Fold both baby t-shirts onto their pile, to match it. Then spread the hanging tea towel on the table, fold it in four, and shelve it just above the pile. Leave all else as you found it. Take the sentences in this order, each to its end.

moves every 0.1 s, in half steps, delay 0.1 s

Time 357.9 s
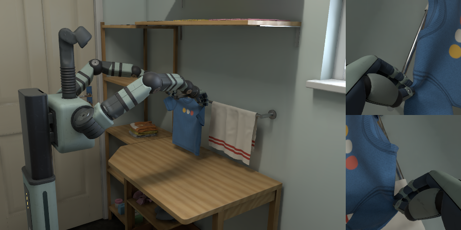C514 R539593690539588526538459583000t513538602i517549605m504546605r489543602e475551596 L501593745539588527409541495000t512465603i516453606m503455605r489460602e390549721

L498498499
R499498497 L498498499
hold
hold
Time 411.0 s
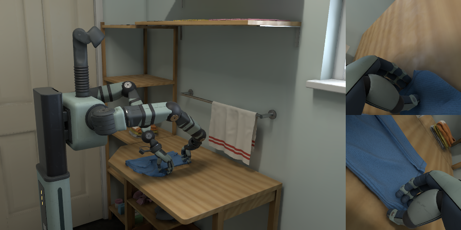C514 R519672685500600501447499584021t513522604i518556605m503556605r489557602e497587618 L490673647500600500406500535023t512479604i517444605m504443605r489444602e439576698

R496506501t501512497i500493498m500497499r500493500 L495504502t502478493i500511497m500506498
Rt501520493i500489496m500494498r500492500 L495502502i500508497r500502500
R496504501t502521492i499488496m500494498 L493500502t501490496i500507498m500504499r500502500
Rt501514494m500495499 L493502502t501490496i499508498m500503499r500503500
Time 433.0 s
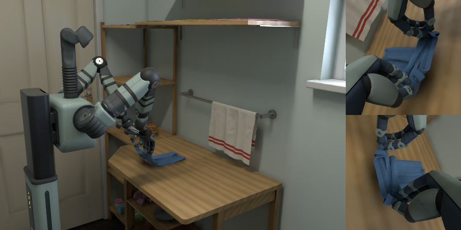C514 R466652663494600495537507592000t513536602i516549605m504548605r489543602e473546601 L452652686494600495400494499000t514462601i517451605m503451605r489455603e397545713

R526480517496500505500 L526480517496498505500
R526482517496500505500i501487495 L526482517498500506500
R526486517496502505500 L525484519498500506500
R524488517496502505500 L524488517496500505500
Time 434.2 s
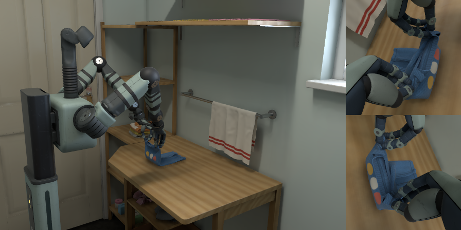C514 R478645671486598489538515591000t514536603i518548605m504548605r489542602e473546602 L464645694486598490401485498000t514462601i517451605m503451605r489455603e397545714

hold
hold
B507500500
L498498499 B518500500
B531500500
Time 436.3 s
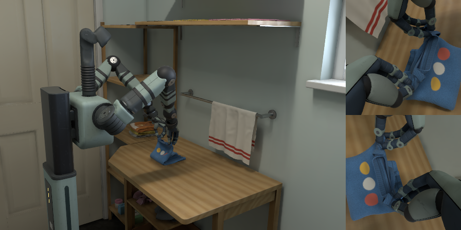C514 R496645683486598489538515591000t514536603i518548605m504548605r489542602e490546613 L481645705486598490401486498000t514462601i517451605m503451605r489455603e415545725

hold
R503502503499500502500 L503502503499500504500
R510508508496500505500 L508508507496500505500
R515514512495500509500 L515514512495500509500
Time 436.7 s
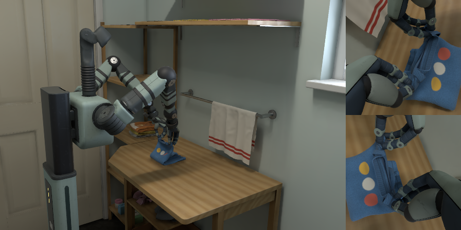C514 R496645683485598489538516591000t514536603i518548605m504548605r489542602e491546613 L482645706485598489401485498000t514462601i517451605m503451605r489455603e415545725

R516516514494500511500 L516516514492500510500
R518516515492500510500 L518516515492500510500
R520516515492500510500 L518516515492500510500
R520518515492500512500 L520518515492500512500
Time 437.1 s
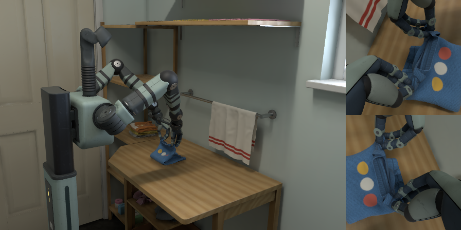C514 R500649687477596484536524590000t514536603i518548605m504548605r489542602e493551617 L486649709477596484403477500000t514462601i517451605m503451605r489455603e419549726

R520522515491500514500 L520520515492500512500
R520522515492500512500 L520522515494500513500
R519522513494502511500 L521522513494500513500
R517520512494502511500 L519520513492500510500
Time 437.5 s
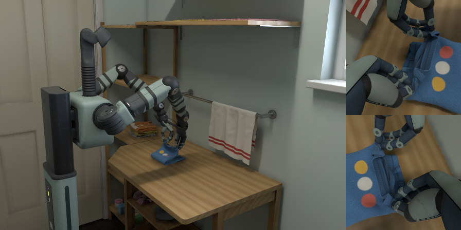C514 R505654690469592478533532589000t514536603i518548605m504548605r489542602e494558623 L490654712468592479405468501000t514462601i517451605m503451605r489455603e424556727

R516520510494500511500 L515520512493500508500
R513518511493500508500 L513518511495500509500
R512518508494500506500 L512518508495500509500
R511514506496500507500 L511514506496500507500
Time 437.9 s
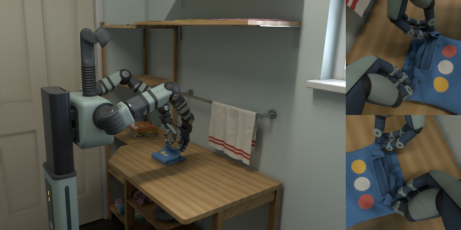C514 R508658693462589474531539587000t514536603i518548605m504548605r489542602e495565628 L494658715462589474408461503000t514462601i517451605m503451605r489455603e429563726

R507512504496500505500 L507512504496500505500
R504506501
R500500500499500502500
L498498499500500500500
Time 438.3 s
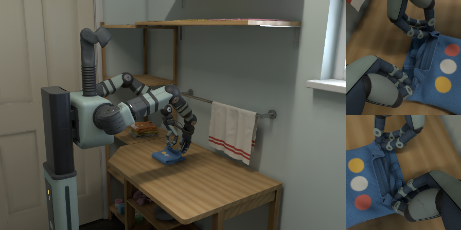C514 R510660693459587472530542586000t514535603i518548605m504548605r489542602e496569631 L495660716459587472409458504000t514462601i517451605m503451605r489455603e432568725

L498498499
hold
hold
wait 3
R502506501497500501500 L502506501499500504500
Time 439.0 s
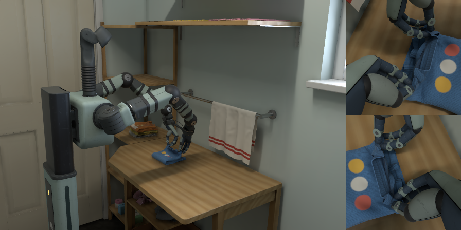C514 R510660694458586472529542586000t514535603i518548605m504548605r489542602e496569631 L495660716459587472409458504000t514462601i517451605m503451605r489455603e432568725

R505514504496500505500 L507514504496500505500
R507518504496500507500 L509516505496500507500
R509514505496500507500 L507514504496500507500
R505512504496500505500 L505512504496500507500
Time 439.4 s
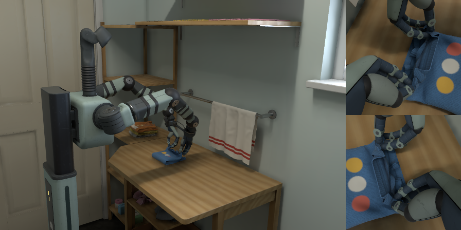C514 R511663694455584469528546585000t514535603i518548605m504547605r489542602e496573633 L497663717455584470411454505000t514462601i517451605m503451605r489455603e434572724

R503510503496500505500 L503508503496500507500
R504506501496500507500t501517492 L501506503496500507500
R502504501496500507500 L501506503496500505500t501489495i500511496m500505498
R500504500t500512495i499491497m500495498r500502500 L502504501t501492497i501509497m500504498
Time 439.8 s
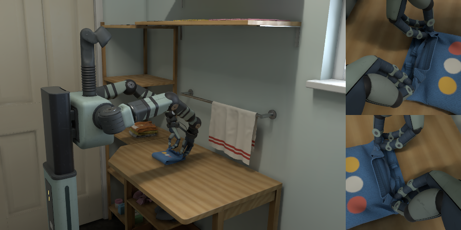C514 R513665695451581467525549583000t514535603i518548605m504547605r489542602e495579636 L498665717451580467414450507000t514462601i517451605m503451605r489455603e437577723

R500502500t499501499i499497499m500500499r500506500 L500500500499500502500t500494498i501508498m500504499
Rt499492501i499504500m500505500r500510500 L500498500t500497499i500505498m500502499r500498500
R500498500t498493501i499502500m500503500r500506500 L500500500t499504502i500501500m501500500r500495500
Rt499490502i500506501m500506501r500507500 L500500500501500498500t498512502i500495500m500495500r501493499
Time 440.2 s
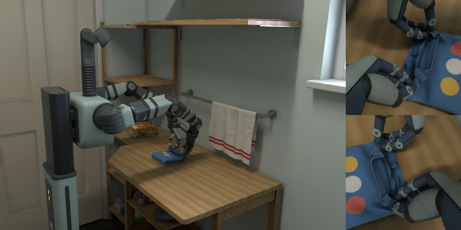C514 R513666696450580466525550583005t513532603i518549605m504550605r489549602e495581637 L498665718450580466414449507000t514464602i518451605m503451605r489455603e438580722

R502498501501500498500t499495501i500503501m500502501r500503500 L501498503t498509502i500497500m500498500r500495500
R504498501501500496500t500494500i500505500m500505500r500506500 L503496503503500497500t499510501i500494500m500495500r500493500
R503498503503500497500t500499500i500501500m500501500r500501500 L504496501503500497500t500503500i500498500m500499500r500497500
R503496503503500497500t500497500i500504500m500504500r500504500 L504496501t500505500i500496500m500496500r500495500
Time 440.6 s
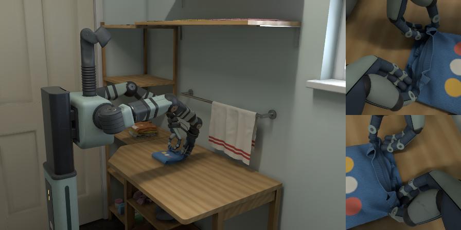C514 R514666696451581467525550583016t512525605i518553606m503553605r489554602e494581637 L499665718451581467414450507013t512473604i518448605m503448605r489448602e438580722

R506496502503500497500t500496500i500504500m500504500r500504500 L505498504501500496500t500505500i500495500m500495500r500495500
R509496505504500493500i500504500 L506498506504500493500r500495500
R509498505505500491500 L508496507508500490500
R510496508506500489500 L512494508508500490500
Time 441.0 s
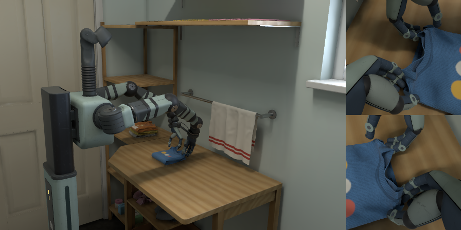C514 R516665698455584469527546584025t512521604i518558605m503558605r489558602e494581637 L501665720454583469412453506025t512479604i518442605m503442605r489442602e438580722

R514494509508500490500 L513494511508500490500
R516494510508500488500 L514496509506500489500
R516494510508500488500 L514496509506500487500
R513494506508500490500 L512496508508500488500
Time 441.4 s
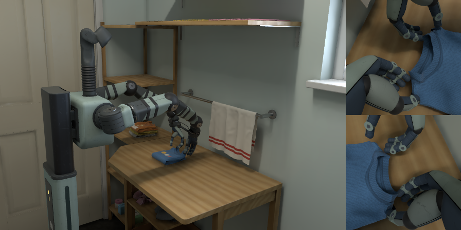C514 R519665700461588474531539587026t512520604i518558605m503559605r489559602e494580637 L505665722461588473408460504026t512480604i518441605m503441605r489441602e437579722

R511494506508500490500 L510494508508500488500
R508490503509496486500 L506488506509502486500
R506484502512494485500 L504482506508506484500
R506476500513492486500 L500476506508508484500
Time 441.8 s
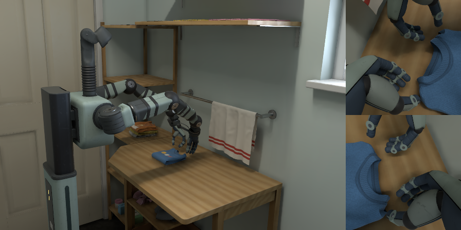C514 R522663702470593479532531589026t512520604i518558605m503559605r489559602e495578636 L508663724469593479405469502026t512480604i518441605m503441605r489441602e436576723

R506472496513492487500 L499472508508508484500
R506470494513492486500 L497470508510508484500
R504472493512492485500t500499500i500501500m500501500r500501500 L494472504510508482500t500501500i500499500m500499500r500499500
R499476491512486485500 L491476501508512482500
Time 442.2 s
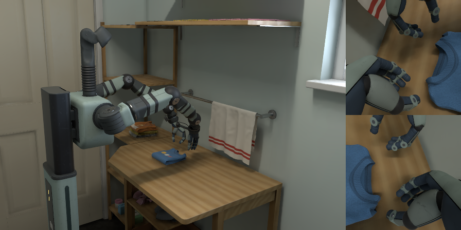C514 R524659702479597486530520593026t512520604i518558605m503559605r489559602e496571631 L508659726478597486402479506026t512480604i518441605m503441605r489441602e433570725

R494478487513482487500i500501500 L485480499508518484500t500502500r500499500
R489480483513478487500t500499500i500501500m500501500r500501500 L480482497508522484500m500499500
R484482480513478487500t500498500i500501500m500501500r500501500 L475482492508524484500i500499500m500499500r500499500
R479484476512478485500i500501500 L470482490508522484500
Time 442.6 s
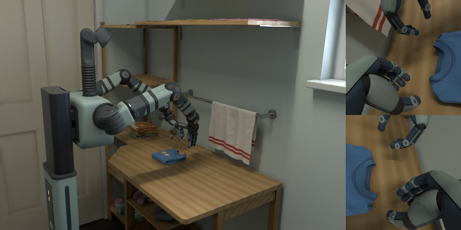C514 R523654699492599494518507598028t512519604i518560605m503560605r489560602e497565626 L506654726491599495402492519028t512481604i518440605m503440605r489440602e428564728

R477486473511480487500e507484467 L468484487508520484500
R485490482507486492500 L480490491506514489500
R494496494
L498500499
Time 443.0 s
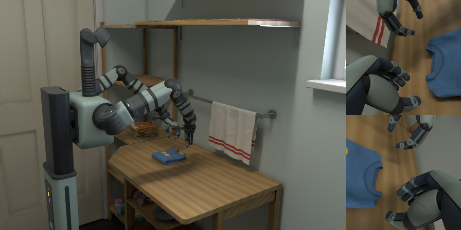C514 R520651695501600500506500600030t512518604i518560605m503560605r489561602e497560619 L501651725500600500405500531029t512481604i518440605m503440605r489439602e423559730

hold
hold
L498496499
Le498510506
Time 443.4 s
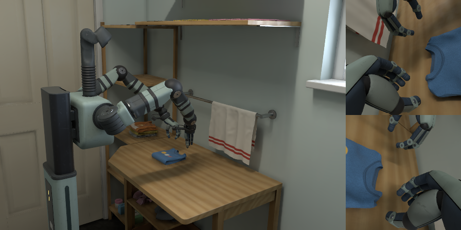C514 R520652696500600500506500600030t512518604i518560605m503560605r489561602e497560619 L501652725500600500405500531029t512481604i518440605m503440605r489439602e423559730

Re498510499 Le496512505
Re497512497 Le496514499
R498496499e497512497 Le495512496
Re495514496 Le495514496
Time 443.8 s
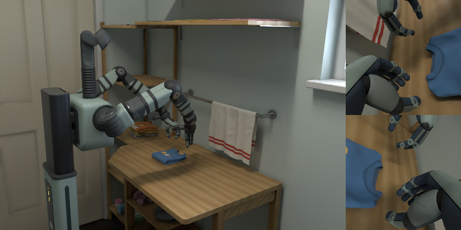C514 R520652696500600500506500600030t512518604i518560605m503560605r489561602e497561618 L501652725500600500405500531029t512481604i518440605m503440605r489439602e422560730

Re493516496 Le493516496
Re493520496 Le491520495
Re491520495 L498496499e491520495
R500498500e491522495 Le489522494
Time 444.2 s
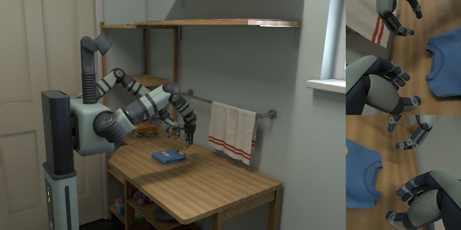C514 R520652695500600500506500600030t512518604i518560605m503560605r489561602e496564617 L501651725500600500405500531029t512481604i518440605m503440605r489439602e420563729

Re492524493 Le489524494
Re492524493 Le492526493
Re489524494 Le492526493
Re489526494 Le492528493
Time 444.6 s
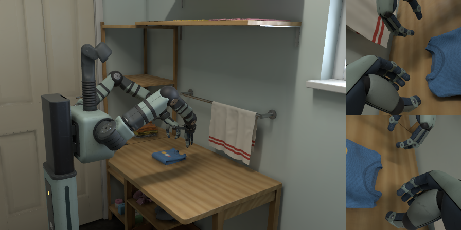C514 R520652696500600500506500600030t512518604i518560605m503560605r489561602e493568615 L501651725500600500405500531029t512481604i518440605m503440605r489439602e417567728

Re489528494 Le492528493
Re491528495 Le492528493
Re491528495 Le494528494
Re491528497 Le494528494
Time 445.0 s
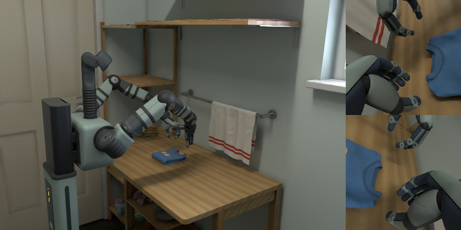C514 R520651696501600500506500600030t512518604i518560605m503560605r489561602e491573613 L501651725500600500405500531029t512481604i518440605m503440605r489439602e414572727

R500498500e491528497 L498500499e494530494
Re491530497 Le494530492
R498498499502502501500e491530497 Le496530492
Re492526497 Le498526495
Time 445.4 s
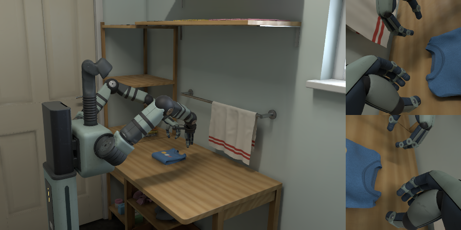C514 R521651696501600500506500600030t512518604i518560605m503560605r489561602e489578611 L501651725500600500405500531029t512481604i518440605m503440605r489439602e412577725

R498500499500500500500e496522501 L499500497e499522497
Re497518503 Le501518498
hold
Re501510503 Le503510499
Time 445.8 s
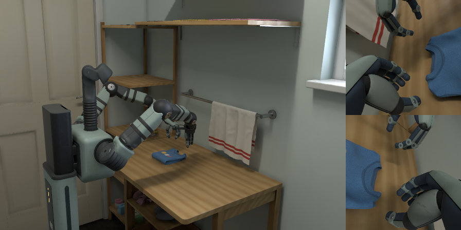C514 R520651696500600500507500600030t512518604i518560605m503560605r489561602e487582610 L501651725500600500405500531029t512481604i518440605m503440605r489439602e410581724

hold
hold
hold
hold
R493500496502496501500 L495500496499504497500
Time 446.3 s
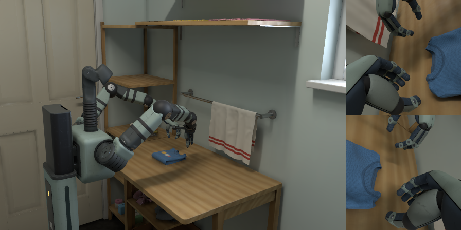C514 R520651696500600500507500600030t512518604i518560605m503560605r489561602e487583610 L501651725500600500405500531029t512481604i518440605m503440605r489439602e410582724

R487502494504492499500i500501500m500501500r500501500 L492500493497508497500t500501500i500499500m500499500
R484502492508488501500 L488500492498512495500
R482502492508486501500 L485502488496514492500r500499500
R482504490508484501500 L484504486496516492500
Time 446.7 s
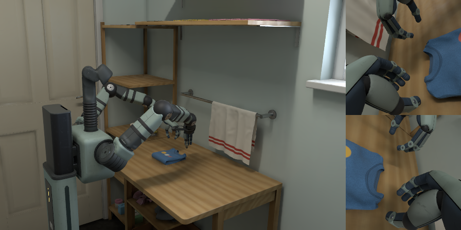C514 R518652695500600503501497600031t512518604i518561606m503561605r489561602e487583608 L500652724502600499407502536031t512482604i518439605m503439605r489439602e408582725

R480506489508482501500t500499500r500501500 L484506486496518492500
R479508488510482501500 L484508486494518492500
R476510490510482501500i500501500m500501500 L482508483494518492500t501501500m500499500
R476512490510482501500 L481510483494518492500
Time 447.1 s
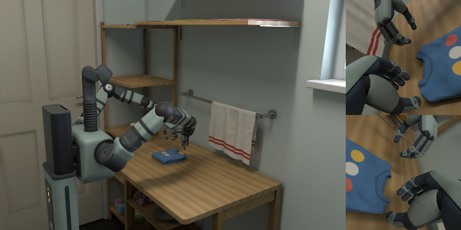C514 R515653693499600510489490599031t512517604i518561606m503561605r489562602e489584603 L497653721507600495412509547031t512482604i518439605m503439605r489438602e405583729

R476514490510482501500 L481512483494520492500i500499500r500499500
R479516488509482503500 L481514483494518492500t500501500
R480518491509482503500 L482514483494518492500
R480520491508482503500 L483520482494516492500
